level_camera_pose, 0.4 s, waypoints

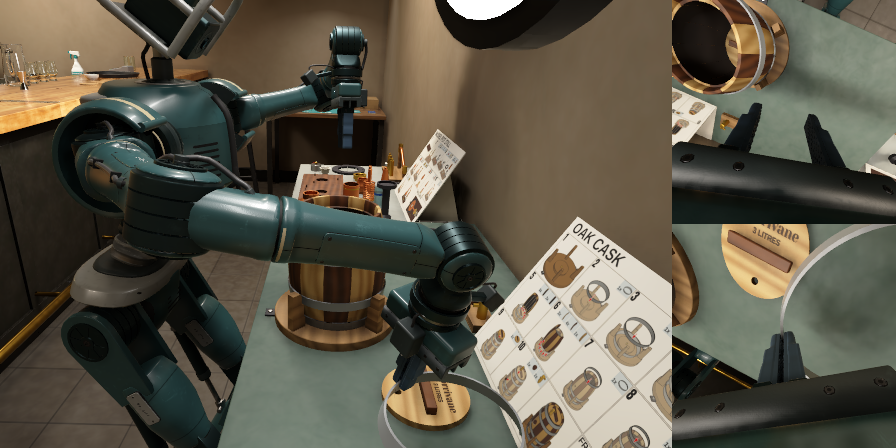R 107 414 511, -17 96 22, 59 28 -76, 3. L 26 204 1022, 2 99 -17, -14 17 97, 52. Base. Camera 531, 1 36 93, 100 -4 0
R527603378483596522559528424003 L507551506502599483486517597052 B500500500

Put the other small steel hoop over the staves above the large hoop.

R513582404479597514580526445000
